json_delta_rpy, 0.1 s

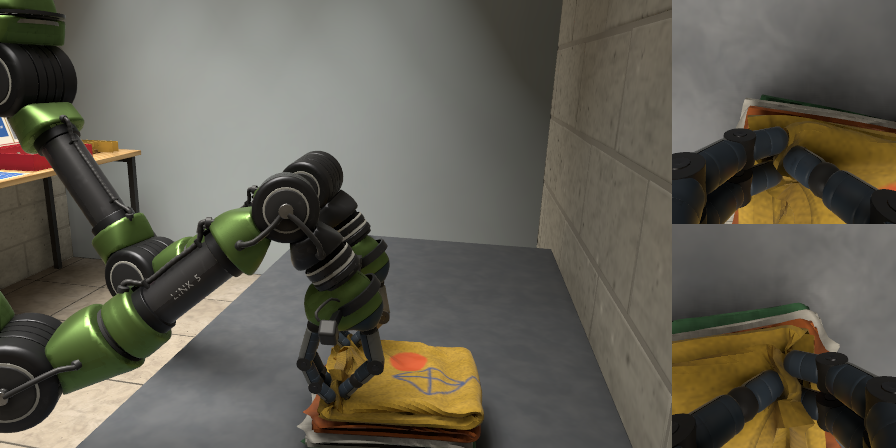R 639 -64 897, -5 5 -100, -100 2 5, 0, tips 0 -9 143, 12 9 145, -12 7 145. L 643 75 895, -5 -5 -100, 100 2 -5, 0, tips 0 8 143, 12 -6 145, -12 -7 145. Base. Camera 705 -676 1268, -11 96 -26, 99 12 1

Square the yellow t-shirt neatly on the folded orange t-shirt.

{"right": {"position": {"x": -0.4, "y": -0.5, "z": 2.8}}, "left": {"position": {"x": -0.4, "y": -0.1, "z": 2.7}}}
